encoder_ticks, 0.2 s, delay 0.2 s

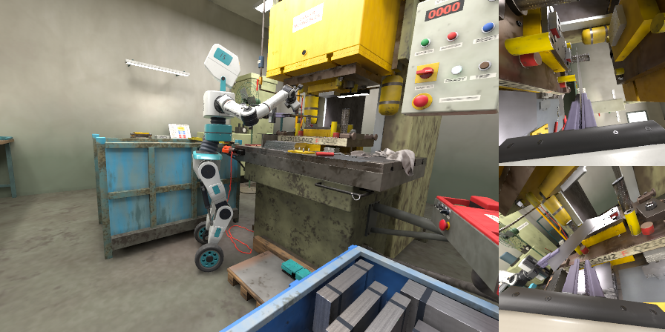R joints 36 65 -8 105 -71 61 18, 543 -264 1054, 60 73 -34, 38 -63 -68, 13. L joints 102 34 -108 111 -14 -34 24, 592 -60 1045, 72 -69 -2, 2 -1 100, 2. Torso joints 374. Base. Camera -150 -1609 890, 27 95 -16, 96 -26 4
2461,2787,1959,3240,1236,2741,2249,13,3206,2429,820,3314,1885,1664,2322,2,374,0,0,2048

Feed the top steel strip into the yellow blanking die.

2570,2773,1870,3205,1107,2780,2173,8,3178,2236,823,3199,1986,1414,2274,0,373,0,0,2048
